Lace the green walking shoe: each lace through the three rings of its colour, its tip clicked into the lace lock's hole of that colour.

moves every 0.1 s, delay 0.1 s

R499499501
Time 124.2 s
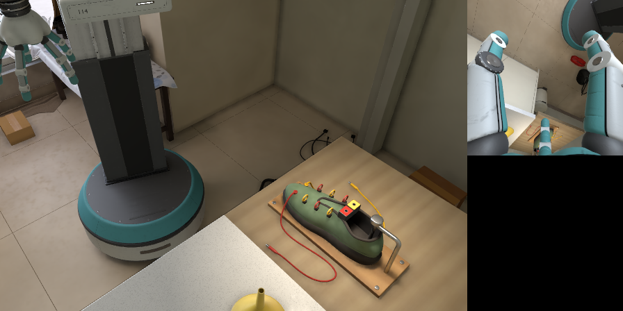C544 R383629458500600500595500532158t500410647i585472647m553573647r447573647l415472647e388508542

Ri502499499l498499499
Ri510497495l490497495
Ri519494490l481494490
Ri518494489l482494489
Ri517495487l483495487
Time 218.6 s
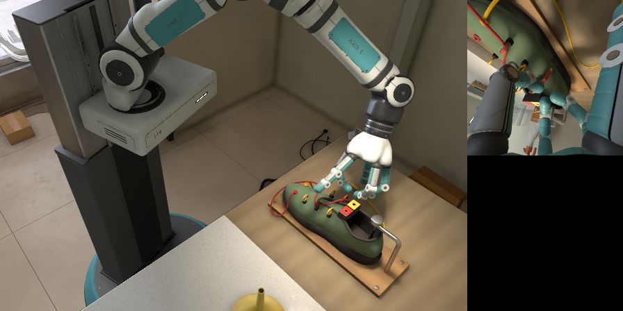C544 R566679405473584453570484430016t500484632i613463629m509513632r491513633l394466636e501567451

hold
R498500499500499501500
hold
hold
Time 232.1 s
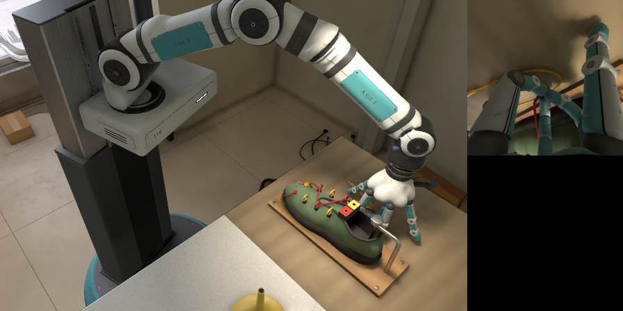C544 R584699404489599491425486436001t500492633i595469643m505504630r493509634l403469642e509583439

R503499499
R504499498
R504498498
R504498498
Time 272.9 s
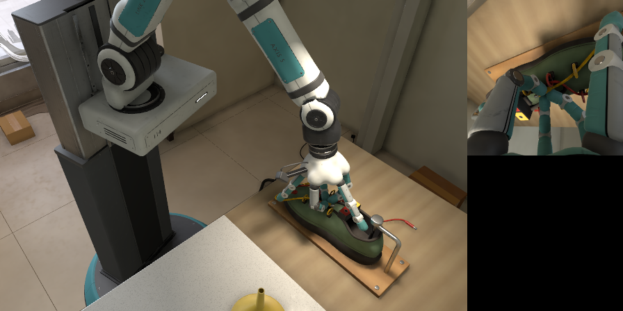C544 R550681401518597484561502579004t500490633i604466637m506508634r493508634l399467639e475548444

R500488498500502499500i499501501m495494494r506493493l499500500
R501485497t500507494i499501501l501500500
R501486497501502500500
R501489498
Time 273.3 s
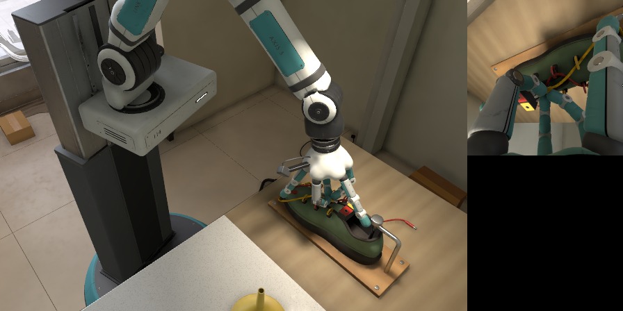C544 R551676400518597484563501578004t500491633i601467639m506508634r494508634l400468640e473547445

R500494499500501500500
Ri499500501l497499498
hold
hold
R501498496503501502500
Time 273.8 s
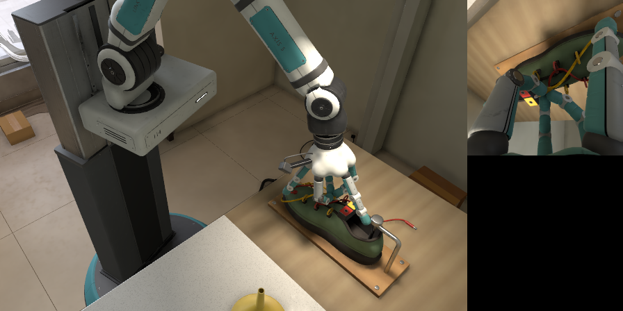C544 R552674400518597484564501577004t500491633i600468640m506508634r494508634l403469642e472546445

R504497492505503505500
R508496487508504508500
R510495485509505510500
R510497485509505509500
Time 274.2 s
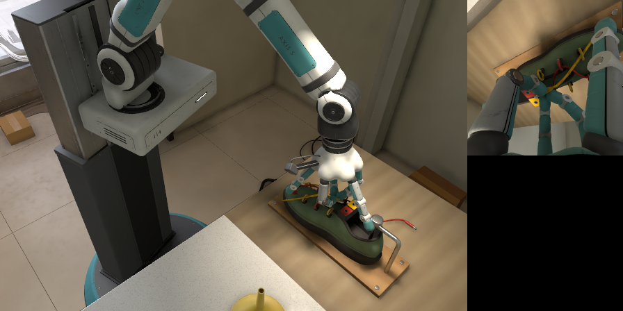C544 R554673397510599490567500574004t500491633i600468640m506508634r494508634l402468642e476549442

R509499487507503506500
R506501490503502503500
R504502494
R501503498500500500500
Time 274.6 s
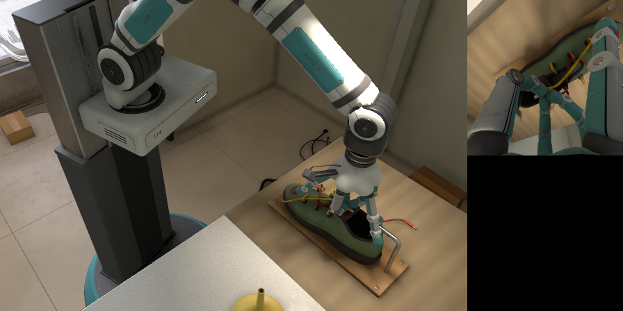C544 R558673392500600500571500571004t500491633i600468640m506508634r494508634l402468642e483556436

R498503500
hold
hold
hold
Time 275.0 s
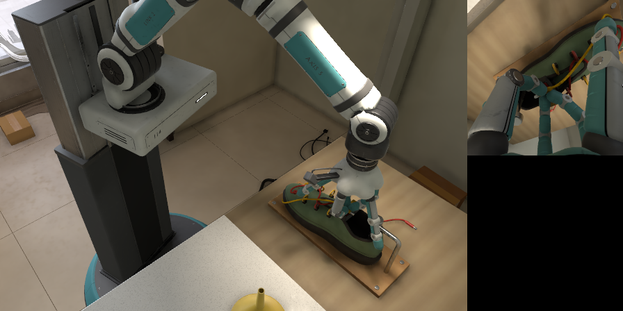C544 R558674391500600500571500571004t500491633i600468640m506508634r494508634l402468642e484557435

Rt500504497m497497497r503496497l499500499
Rt500501500m500499500r500499500l499500500
Rt500499500m500501500r500501500
Rm500501500r500501500
Rt500499499m501501499r499501499
Rt500498499m501501499r499501499l501500501
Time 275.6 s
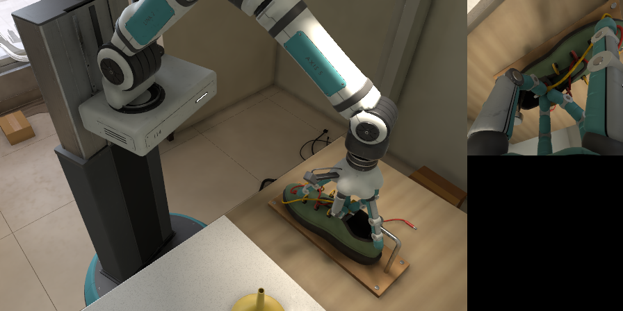C544 R558674391500600500571500571006t500490633i600468640m507509634r493509635l402468641e484557435

Rt500495500i501500499m503504500r497504500l500500501
Rt500495500i507498495m502504499r498504499l493497495
Ri508497494l490496492
Ri508497493l492497494
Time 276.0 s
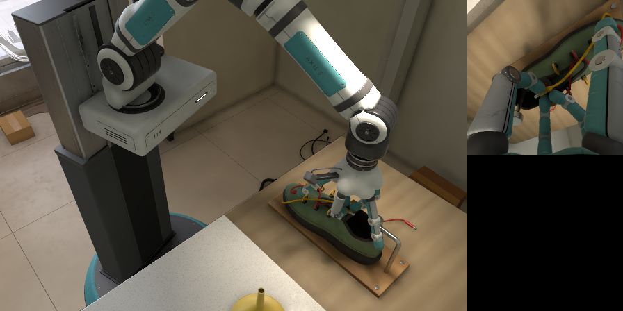C544 R558674391500600500571500571014t500485633i601467639m509512633r491512634l401468641e484557435

R499498500i506498495
R499495500l496499497
R498493500500502500500l496499496
R498491500500505500500i504499496l496499496
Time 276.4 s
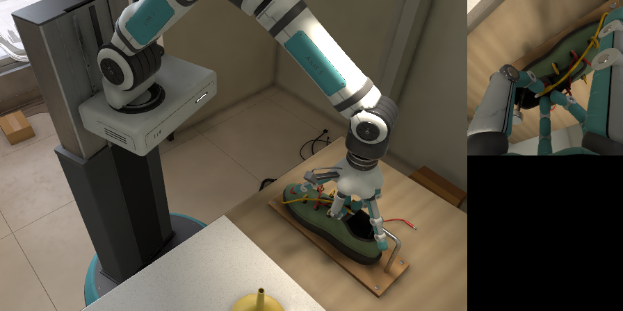C544 R558674391500600500571500571016t500484632i609465633m510513633r490513633l393465635e484557436

R498491501501511499500
R497493501501520498500l493498493
R496495501502526498500i504499496
R496496501502529498500i504499496
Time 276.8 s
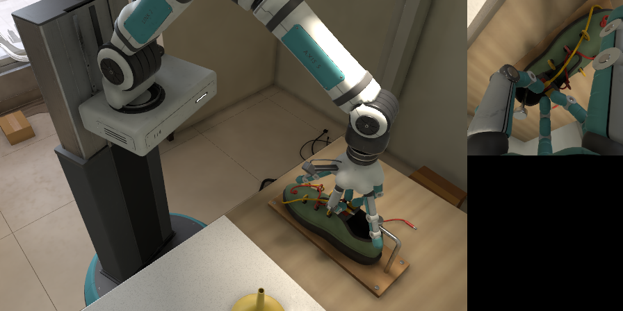C544 R558671392501600501582499557017t500484632i610465632m510513633r490513633l393465634e482555436

R496496502502530498500l496499496
R496496502502529498500i504498496
R496496502502529498500l496499496
R496496502502530498500i503499497l496499496
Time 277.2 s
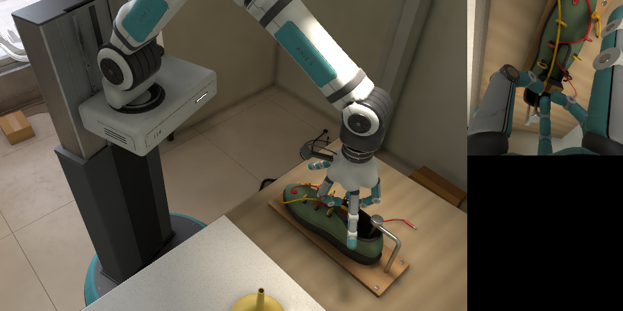C544 R557669393505600502599495516017t500484632i611464631m510513633r490513633l391465633e479553437

R496498502502530498500i500500499
R496498501502530498500
R496498501502530497500i502499498
R496498502502530497500
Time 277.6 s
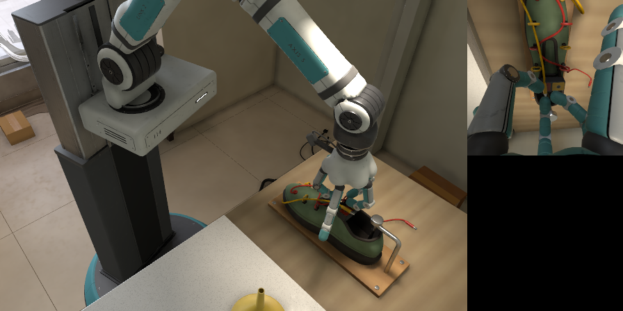C544 R556668394509600502595492470017t500484632i610464632m510513633r490513633l391465633e477551438

R496498502502530498500
R496499502502530498500i501500499
R497499502502529497500
R496499502502529497500
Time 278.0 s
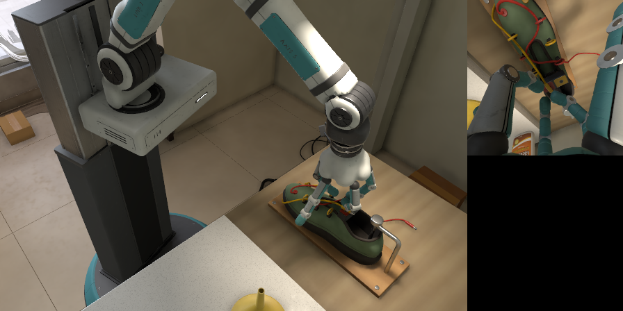C544 R555668394513599500572490431017t500484632i613463629m510513633r490513633l391465633e474549440

R496499502502530496500
R496499502502530496500
R497499502502530497500
R497499502502530497500
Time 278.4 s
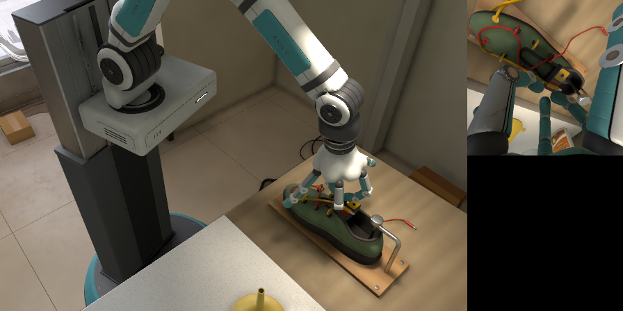C544 R554668395517598496534490406017t500484632i613463629m510513633r490513633l391465633e472547442

R496500503502530496500
R496500503502529496500
R496500502502529495500
R496501502502530495500
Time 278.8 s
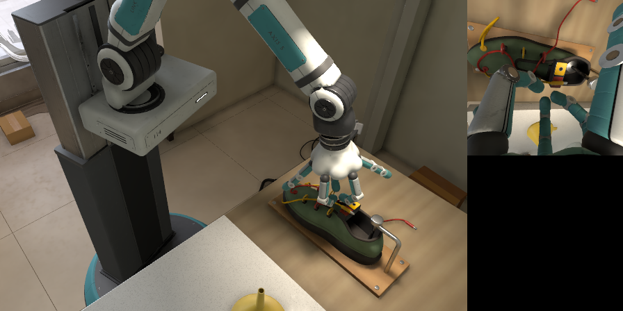C544 R553668396519598490489492401017t500484632i613463629m510513633r490513633l391465633e470546444

R497501502502530495500
R497501502502529495500
R497501502501526496500
R497500502501521497500
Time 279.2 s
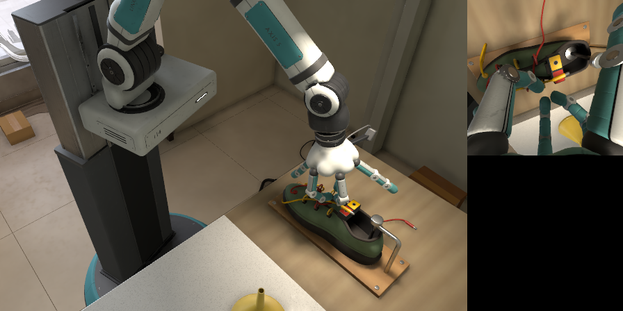C544 R552669397521597484447498415017t500484632i613463629m510513633r490513633l391465633e469545446

R497499501501514498500
R498499500
hold
hold
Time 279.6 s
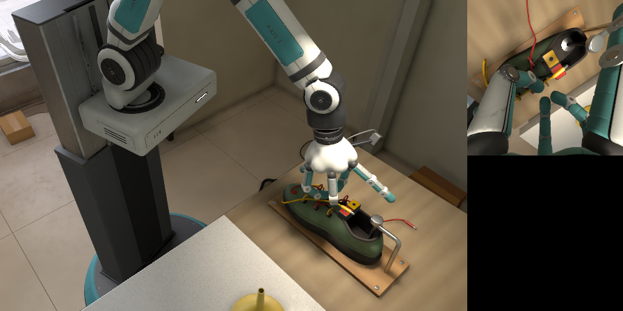C544 R551669398520596481429500429017t500484632i613463629m510513633r490513633l391465633e469545447

R499502499498502497500
R500505498497505494500
R501508497495506492500
R502509497495506492500
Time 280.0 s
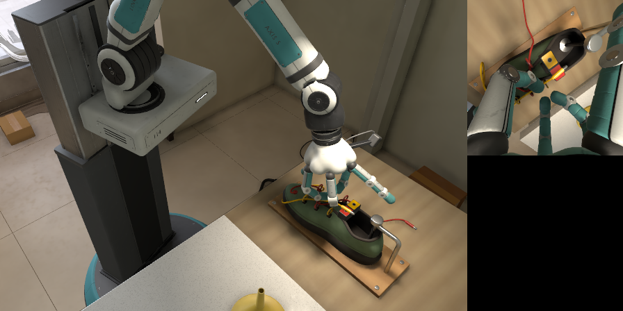C544 R552671397523595478427501432017t500484632i613463629m510513633r490513633l391465633e469545447

R502509498497504494500
R502508497
R501506497
R500504498
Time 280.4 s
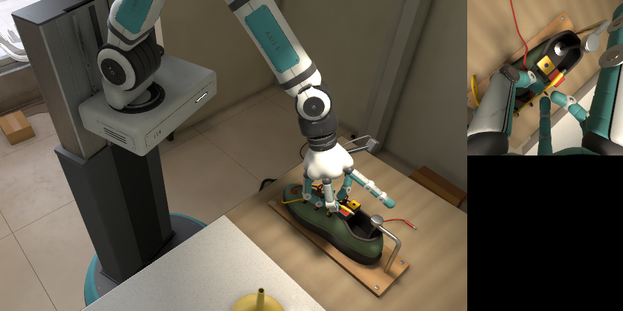C544 R554675396529591471423504436017t500484632i613463629m510513633r490513633l391465633e471546446

hold
hold
hold
Rt500503500m498497500r502497499
Rt500505500m497496500r503496499
